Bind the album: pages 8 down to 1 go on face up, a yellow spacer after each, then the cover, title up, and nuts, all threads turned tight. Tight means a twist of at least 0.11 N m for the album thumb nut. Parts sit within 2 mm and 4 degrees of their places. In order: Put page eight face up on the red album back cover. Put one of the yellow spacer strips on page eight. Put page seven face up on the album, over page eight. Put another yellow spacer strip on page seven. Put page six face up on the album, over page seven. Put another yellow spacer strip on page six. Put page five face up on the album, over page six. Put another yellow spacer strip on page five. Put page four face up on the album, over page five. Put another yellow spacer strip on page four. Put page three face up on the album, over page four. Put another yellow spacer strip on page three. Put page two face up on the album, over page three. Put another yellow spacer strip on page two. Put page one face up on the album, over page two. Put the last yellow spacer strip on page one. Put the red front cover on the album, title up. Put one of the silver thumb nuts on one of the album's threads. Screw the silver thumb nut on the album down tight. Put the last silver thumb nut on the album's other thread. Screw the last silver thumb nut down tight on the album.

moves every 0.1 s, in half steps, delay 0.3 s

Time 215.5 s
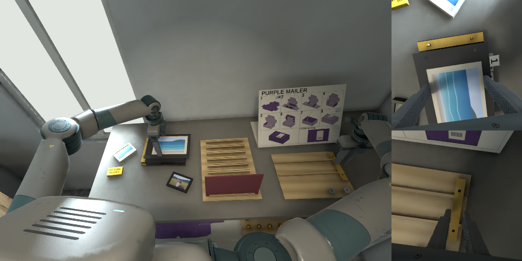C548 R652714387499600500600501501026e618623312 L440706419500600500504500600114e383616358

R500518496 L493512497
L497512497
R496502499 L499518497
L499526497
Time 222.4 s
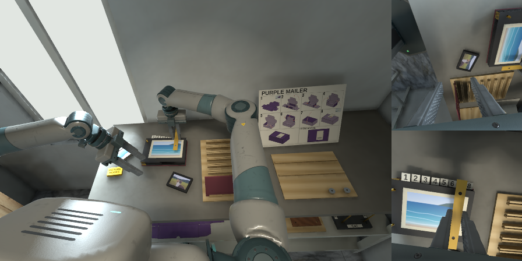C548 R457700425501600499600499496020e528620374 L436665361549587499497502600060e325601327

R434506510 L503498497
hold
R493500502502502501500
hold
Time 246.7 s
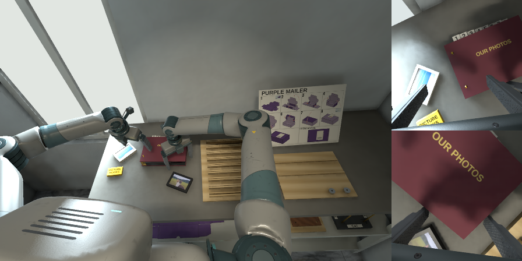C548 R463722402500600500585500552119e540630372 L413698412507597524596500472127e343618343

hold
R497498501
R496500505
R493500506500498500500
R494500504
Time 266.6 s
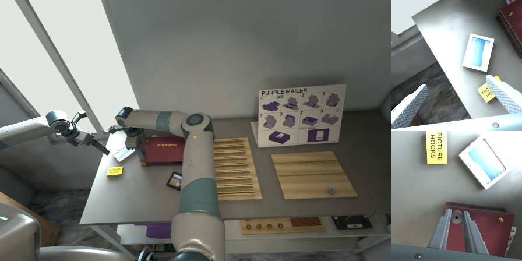C548 R418710407500600500516500599024e492627368 L362699410510597523593500462127e295617336

R503498497500594500500
R503498497500568500500
R503498497500556500500
R503498497500552500500
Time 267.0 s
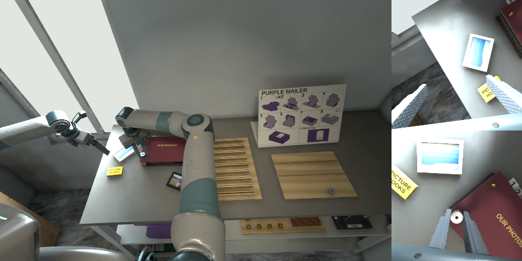C548 R418710407500600500586500551024e492627368 L362699410510597523593500462127e295618336

R503498497500556500500
R503498497500582500500
R503498497500612500500e494502500
R503498497500636500500
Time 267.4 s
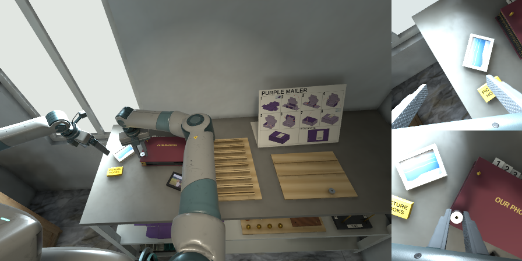C548 R418710407500600500597500525024e492627368 L362699410510597523593500462127e295618336

R503498497500632500510
R501498498500560500509
R501498498500472500500e496500499
R501498498500398500500
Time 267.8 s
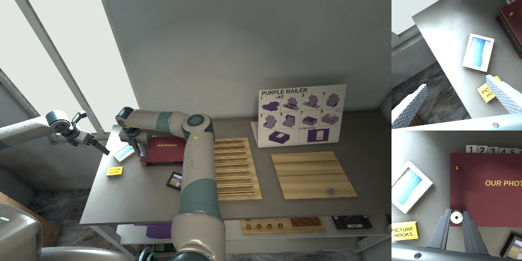C548 R418710407500600500596500473024e492628368 L362699410510597523593500462127e295618336

R501498498500362500500
R501496496500350500500e496496500
R501496496500348500500
R503496497500346500500
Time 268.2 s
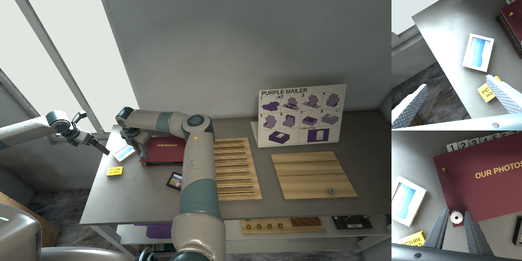C548 R418710407500600500593500465033e492628368 L362699410510597523593500462127e295618336

R503498499500346500500e494500500
R503498499500346500500
R501498498500346500500
R501498498500346500500e496500499
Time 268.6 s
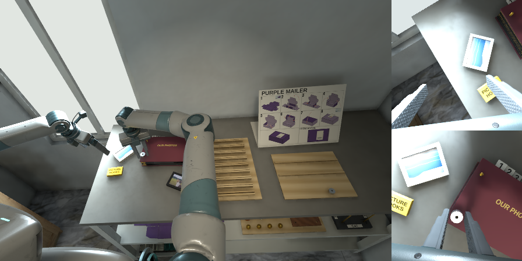C548 R418710407500600500585500553033e492627368 L362699410510597523593500462127e295618336

R501498498500346500500
R503498499500346500500
R501496498500346500500e496500499
R503496497500346500500
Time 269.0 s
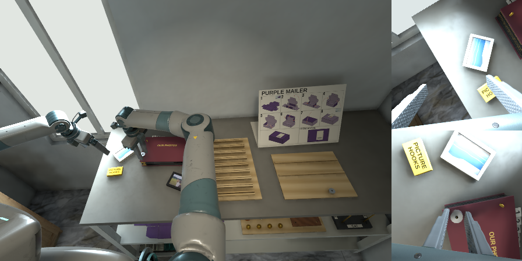C548 R418710407500600500528500596033e492627368 L362699410510597523593500462127e295618336

R503496497500346500500e498496499
R503498497500346500500
R503498499499346502500
R501498498499346502500e494502500
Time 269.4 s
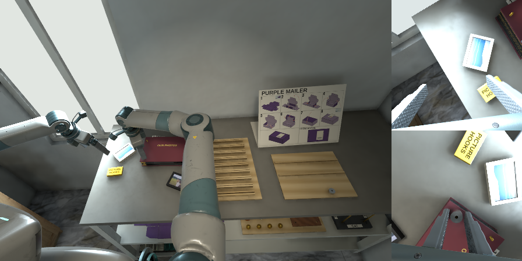C548 R418710407500600500448501585033e492627368 L362699410510597523593500462127e295618336

R501498498499346502500
R501498498502346501500
R501498496502360501500e493498502
R503498497502438501500
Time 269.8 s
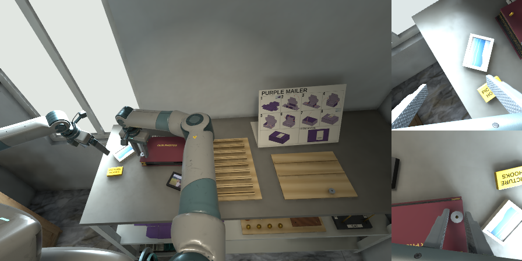C548 R418710407500600499402500519033e492627368 L362699410510597523593500462127e295618336

R503498499500528500467
R503498499500602500500e494502500
R503498499500636500500
R501498498500650500500
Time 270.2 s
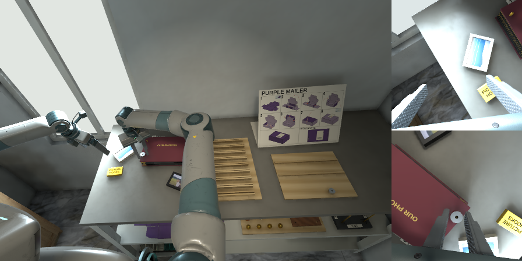C548 R418710407500600500414500449033e492626368 L362699410510597523593500462127e295617336

R501498498500652500500e494504500
R503498499500654500500
R503498499500654500500
R503498499500654500500e498504499
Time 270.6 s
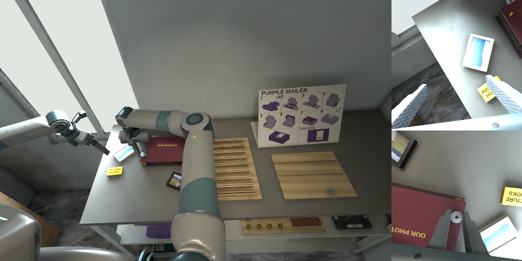C548 R418710407500600500400500506024e492626368 L362699410510597523593500462127e295617336

R503498499500654500500
R501498498500654500500
R501498498500656500500e494502500
R501498498500656500500
